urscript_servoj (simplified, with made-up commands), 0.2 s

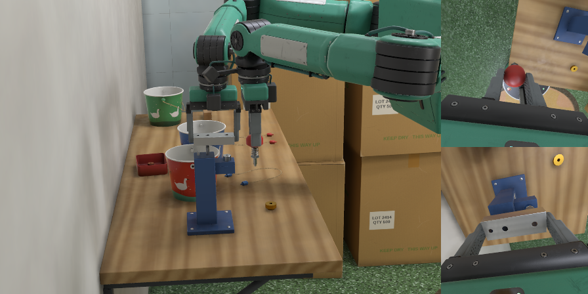R joints 98 26 -101 95 -85 83 -12, 603 -83 232, 2 -2 -100, -98 18 -2, 98. L joints 99 37 -93 105 -82 91 -123, 562 142 292, -1 0 -100, -18 -98 0, 34. Torso joints 684. Base. Camera 941 1498 734, -21 -93 -31, -97 23 -3
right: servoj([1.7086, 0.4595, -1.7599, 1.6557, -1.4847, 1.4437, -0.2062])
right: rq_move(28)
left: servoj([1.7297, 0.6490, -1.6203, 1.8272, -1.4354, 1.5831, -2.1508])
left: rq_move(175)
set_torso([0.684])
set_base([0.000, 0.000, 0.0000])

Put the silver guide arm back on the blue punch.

right: servoj([1.7109, 0.4505, -1.7699, 1.6612, -1.5006, 1.4461, -0.1909])
right: rq_move(51)
left: servoj([1.7299, 0.6501, -1.6200, 1.8281, -1.4352, 1.5832, -2.1508])
left: rq_move(198)
set_base([0.000, 0.000, 0.0002])
